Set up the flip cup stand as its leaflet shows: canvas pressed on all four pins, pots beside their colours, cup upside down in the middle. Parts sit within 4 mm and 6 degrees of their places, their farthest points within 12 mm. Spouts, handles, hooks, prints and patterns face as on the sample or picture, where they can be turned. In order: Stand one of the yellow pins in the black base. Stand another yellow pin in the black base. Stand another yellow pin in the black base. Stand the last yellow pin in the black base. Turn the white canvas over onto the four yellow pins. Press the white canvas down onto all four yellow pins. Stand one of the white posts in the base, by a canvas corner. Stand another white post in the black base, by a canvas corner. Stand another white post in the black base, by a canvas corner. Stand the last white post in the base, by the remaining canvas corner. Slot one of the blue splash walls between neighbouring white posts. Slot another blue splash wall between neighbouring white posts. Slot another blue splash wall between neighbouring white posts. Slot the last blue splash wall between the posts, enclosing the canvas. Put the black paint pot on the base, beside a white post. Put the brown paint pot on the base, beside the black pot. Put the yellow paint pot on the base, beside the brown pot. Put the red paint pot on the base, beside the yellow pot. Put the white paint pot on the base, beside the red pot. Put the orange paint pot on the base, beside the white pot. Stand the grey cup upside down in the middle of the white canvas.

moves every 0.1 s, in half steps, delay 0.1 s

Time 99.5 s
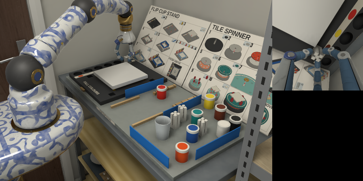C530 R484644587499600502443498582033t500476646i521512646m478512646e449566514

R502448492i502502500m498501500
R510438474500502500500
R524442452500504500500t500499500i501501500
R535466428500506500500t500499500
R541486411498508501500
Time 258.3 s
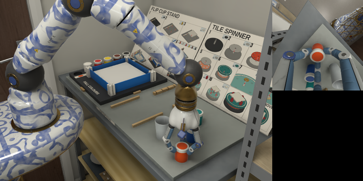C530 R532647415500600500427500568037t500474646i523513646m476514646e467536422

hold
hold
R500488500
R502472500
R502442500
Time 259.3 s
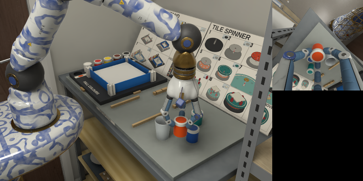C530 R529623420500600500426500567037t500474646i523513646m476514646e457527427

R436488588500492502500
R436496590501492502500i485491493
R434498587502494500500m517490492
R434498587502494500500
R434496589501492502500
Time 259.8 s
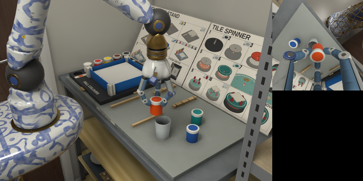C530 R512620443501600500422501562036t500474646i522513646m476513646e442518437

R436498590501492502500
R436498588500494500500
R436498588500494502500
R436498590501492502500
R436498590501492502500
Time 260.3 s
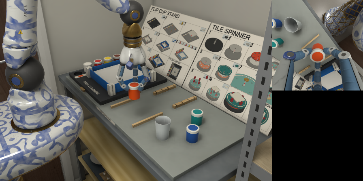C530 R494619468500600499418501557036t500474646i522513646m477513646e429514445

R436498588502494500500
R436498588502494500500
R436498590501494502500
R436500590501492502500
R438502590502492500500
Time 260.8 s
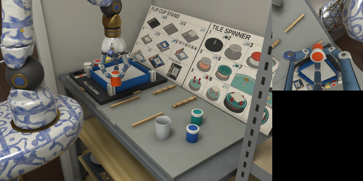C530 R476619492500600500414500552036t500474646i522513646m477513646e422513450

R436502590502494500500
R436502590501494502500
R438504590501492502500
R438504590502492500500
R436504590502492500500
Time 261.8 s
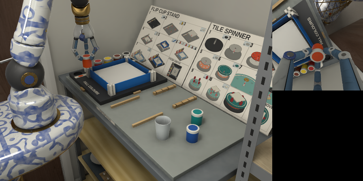C530 R440621541500600500408500539036t500474646i522513646m477513646e437519467

R436506590502494500500
R439518584502492500500
R448536574502494500500
R466558548502496500500
R485574521
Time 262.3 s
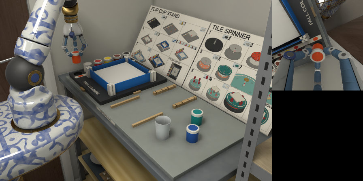C530 R424627563500600500406500534036t500474646i522513646m477513646e440530489

R497566503
R500548498
R502526499
hold
hold
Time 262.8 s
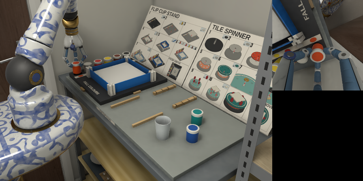C530 R423640565500600501406499534036t500474646i522513646m477513646e441536496

hold
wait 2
R500504500502500499500
R502508500504500499500
R502510500m516489493
R502508500
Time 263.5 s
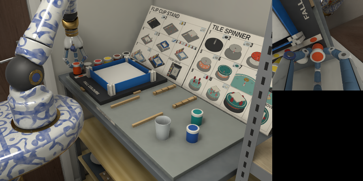C530 R423642565500600503406499534036t500474646i522513646m477513646e441536496

R500508500
R500510498
R500510498
R500508500
R500508500
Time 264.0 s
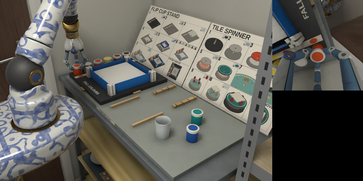C530 R423644565500600503406499534036t500474646i522513646m476513646e441537497

R500508500
R500506500
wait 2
Rt500507497i492495497m509494496
Rt500501500i499499500m501499500
R500500500t500499500i501500500m499500500
Rt500499500i501501500m499501500
Rt500498500i502501500m499501500
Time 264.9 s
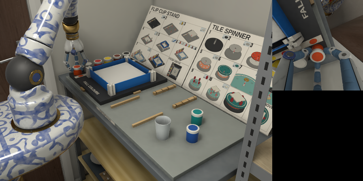C530 R423646565500600503406499534040t500472647i524514646m474514647e441538498

Rt500497500i502501500m498501500
Rt500496500i503502500m497502500
hold
Ri502501500m499501500
hold
hold
Ri501501500
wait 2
R500490498t500495500i504502500m496502500
R500480498t500491500i507504500m493504500
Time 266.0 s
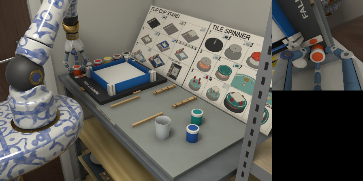C530 R423646565500600503406499534048t500468647i528516646m472516647e441538498

R500470500t500492500
R502460499
R511444486500500498500
R523436471500502498500
R541452448501502496500
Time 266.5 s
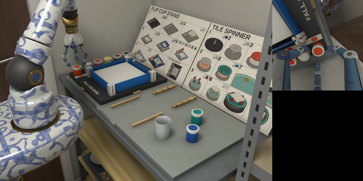C530 R424636564501600503406499534064t500460647i535520646m465520647e440533493

R556476427501502496500
R564490418503504497500
R564494418503504495500
R564494420501502494500
R564494418501502494500
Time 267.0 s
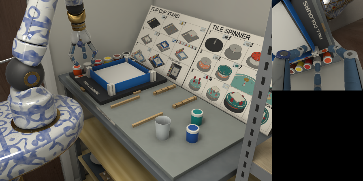C530 R439629545505600507407502536065t500459647i535520646m465520647e438521473

R564494418501504496500
R562494418501504496500
R564496420501504494500
R564496420501504494500
R564496418501502494500
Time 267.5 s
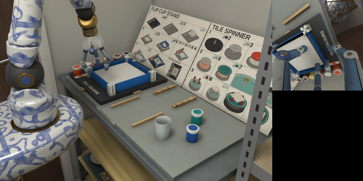C530 R457627523510599509408505539065t500459647i535520646m465520647e430515457

R564496418501502494500
R562496418501504494500
R562498418501504494500
R564498418501504494500
R564500418503502495500
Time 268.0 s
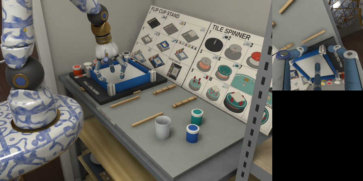C530 R475627500514598511410509542065t500459647i535520646m465520647e421513451

R564500420503502495500
R564500420501504494500
R564502418501504494500
R564502418501502494500
R564502418501502494500
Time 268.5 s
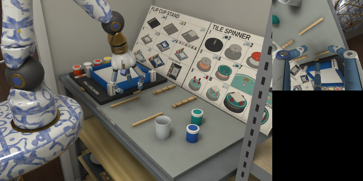C530 R493627478519597514411511545065t500459647i535520646m465520647e424513447

R564502418501504494500
R564502418501504494500
R564502420501504494500
R558508427501504494500e540514460
R548516437501502494500e538516460
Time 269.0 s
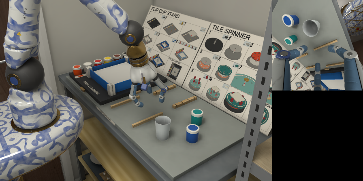C530 R511628456523596515413513548065t500459647i535520646m465520647e435515440

R532524458
R517528481
R505520495500502498500
hold
hold
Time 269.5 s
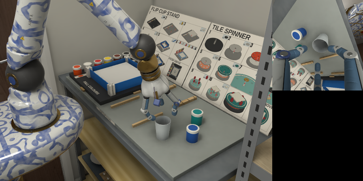C530 R519633446526595516414515549065t500459647i535520646m465520647e443519433

hold
R500512492500498500500e508506483
R499526485500496500500e517512469
R499536485e524516469
R499542494e527518471
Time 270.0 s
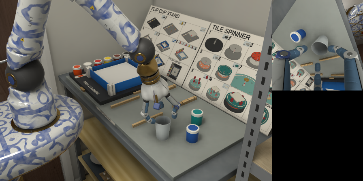C530 R519636444526595516414515548065t500459647i535520646m465520647e445520429

R500534498e522516478
R500520500e513510487
R500508500
hold
R500500500
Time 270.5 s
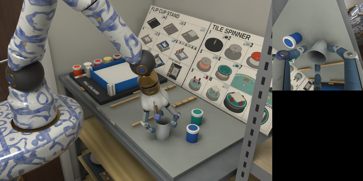C530 R519644443526595517413515548065t500459647i535520646m465520647e449523424

hold
Rt500503500i498499500m503498500
Rt500505500i496497500m505497500
Rt500505500
Rt500505500i496497500m505497500
Rt500505500i496498500m505497500
Rt500505500i496498500m505497500
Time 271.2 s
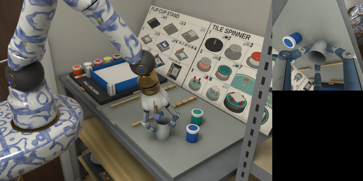C530 R519644443526595516413515548055t500465647i531518646m470517647e449523424

Rt500502500i496498500m505497500
Rt500502499i498499499m504498498
Rt500505498i494497498m507496497
hold
hold
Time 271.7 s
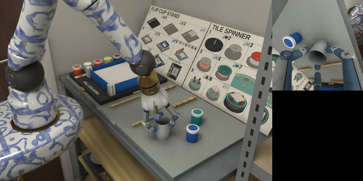C530 R519644443526595516414515548049t500467646i529516646m473516646e449523424

Rm505497499
hold
hold
R500488500
R499474504500500502500
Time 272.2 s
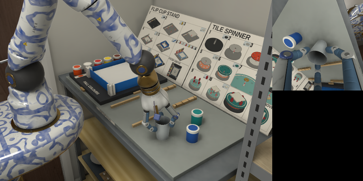C530 R519644443526595517413515548049t500468646i529517646m473516647e449523424

R493454519500504508500e474486513
R488442540502508517500
R482452558503512523500
R479470573503516530500
R478480577505518532500
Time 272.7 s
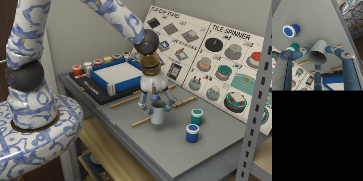C530 R515632453514598516416503554049t500468646i529517646m473516647e444520430

R476484577504516534500m505495498
R476484577504516534500
R477484579505518532500
R475484578503518531500
R476486577502516533500
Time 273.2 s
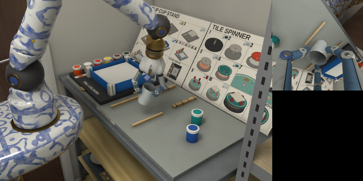C530 R508627475487597519430477567049t500468646i529517646m473515647e452522436

R476486577502516533500
R476488577500516533500
R475488578499514533500
R477488579499514533500
R475490578497516532500
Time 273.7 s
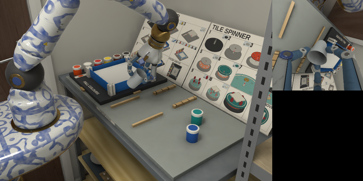C530 R500623496461589522451459577049t500468646i529517646m473515647e463529443

R474492578496514534500
R475492578496514534500
R478492577494514534500
R476492577492512533500
R474494576492512533500
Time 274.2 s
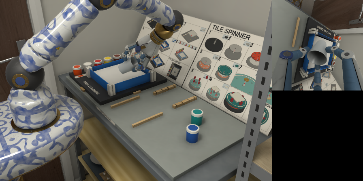C530 R493620518438574524476452585049t500468646i529517646m473515647e474540453

R474494576494514534500
R474496576494514534500i495496498m506497498
R474510576493512531500
R477530571493512529500
R485554546497508520500
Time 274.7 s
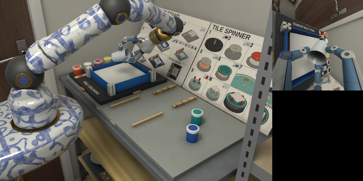C530 R485621539421555527500456590048t500468646i529516646m473516646e482554466

R493572519500504508500
R497564503
R500546500500502500500
R500524498i494497499m504496499
R500508498
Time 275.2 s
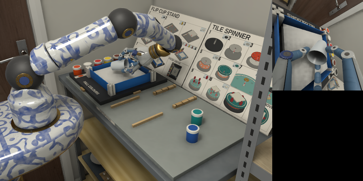C530 R484636543418549529506457590048t500467646i529516646m473516646e487567471

hold
hold
R509508506
R516514512
R510516511
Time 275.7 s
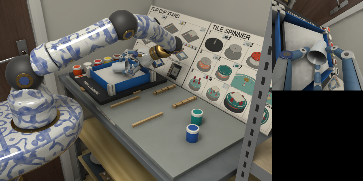C530 R485637544418550529506457590049t500467646i529516646m473515647e487569472

R503512503
R500506500
hold
hold
Rt500503500i496498499m504497499
Rt500501500i499499500m501499500
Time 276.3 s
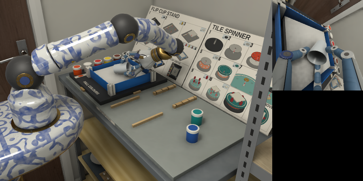C530 R486639545418549529506457590049t500468646i529516646m473516647e488572473

Rt500499500i501500500m499500500
Ri501501500m499501500
Rt500498500i502501500m498501500
Rt500498500i502502500m498501500
Rt500494500i505503500m494504500
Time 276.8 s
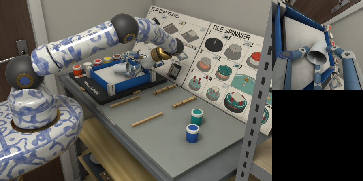C530 R486639545418550529506457590053t500465647i530517647m471517647e488572473

Rt500494500i505503500m494504500
hold
hold
Rt500499500i501501500
hold
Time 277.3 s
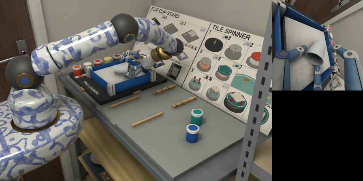C530 R486639545418550529506457590066t500459647i536520647m465520647e488572473

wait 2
R502498499
R507496496
R514492495
R518486494
R518480494
R515468495
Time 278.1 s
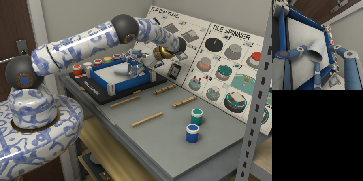C530 R489637544418550529506457590066t500459647i536520647m465520647e488572473

R511458496
R505472497
hold
hold
hold
R498486501499496496500t500501500i499500500m501499500
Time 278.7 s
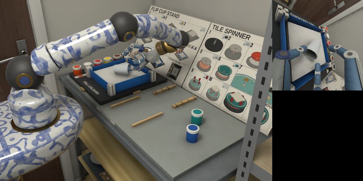C530 R491631543418550529506457590066t500459647i536520647m465520647e487570472

R495476503496492489500t500507499i491495498m509495498
R493478504494486482500t500502500i498499500m502499500
R491484504491482475500t500505499i493496499m507496498
R488488506490480473500t500500501i502501501m498501501
R486490505488480473500
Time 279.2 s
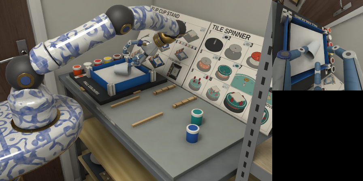C530 R490627544423561519492461592057t500463646i531518646m469518646e483564476

R486494505488480471500
R486496505490480471500t500499500m499501500
R486496505490480471500
R486498505488480471500
R486498507488480471500
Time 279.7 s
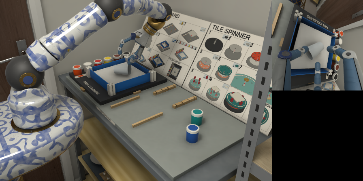C530 R487626544441580499466476591059t500463647i532519647m468519647e475555483

R486500505488480471500
R486500505488480473500
R486498505490480473500
R486500505490478471500
R485500505488478471500
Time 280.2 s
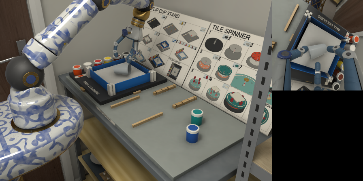C530 R484626546466592481446497584059t500462647i533519647m468519647e465548490

R485500505488480471500
R486502505490480471500
R485500503490480471500
R485502503488480471500
R485502505488480471500
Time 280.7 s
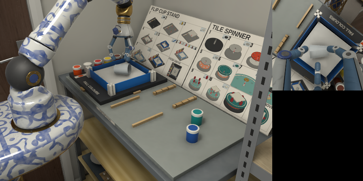C530 R481626546497595468433522571059t500462647i533519647m468519647e453542494

R486502505488480471500
R487500503490480473500
R485500503490480473500
R485502503488480471500
R485504503488480471500
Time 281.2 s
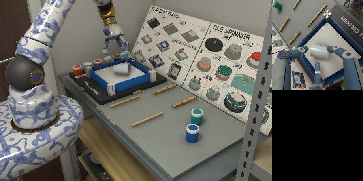C530 R478627547529588461430547555059t500462647i533519647m468519647e443540499

R487504503488480471500
R487504503490480471500
R485506503490480473500
R487506501488480473500
R487508501488480471500
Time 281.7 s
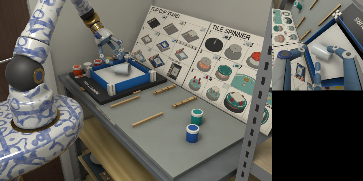C530 R475627548558572462438570536059t500462647i533519647m468519647e432540504

R487510503490480471500
R487510503489480475500
R489512502491484477500
R492518500494488482500
R496520499496492489500
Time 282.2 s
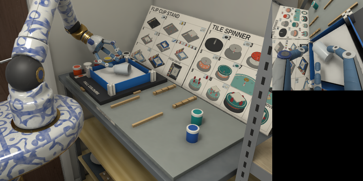C530 R472630549580551468453586518059t500462647i533519647m468519647e423543509

R499514498497496495500
hold
hold
hold
R500508500500496500500
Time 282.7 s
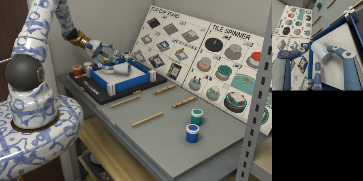C530 R472632549584546470457589515059t500462647i533519647m468519647e422546511

R502516499500492500500
R507526497500494500500
R512532494500496500500
R511526496
R507514497
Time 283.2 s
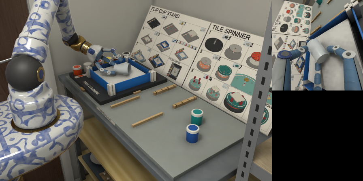C530 R473639549585545474456589513059t500462647i533519647m468519647e422548513

R504506499
R502502499
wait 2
Rt500503500i497498500m502498500
Rt500505500i496497500m504497500
Rt500505500i496497500
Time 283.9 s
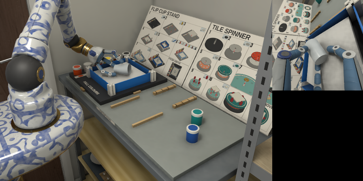C530 R474640549585545474456589513058t500463647i532519647m468519647e422549513

Rt500505500i495497500m504498500
R500500500t500505500i495498500m504498500
Rt500505500i495498500m504498500
Rt500505500i499500500m501500500
Rt500503500
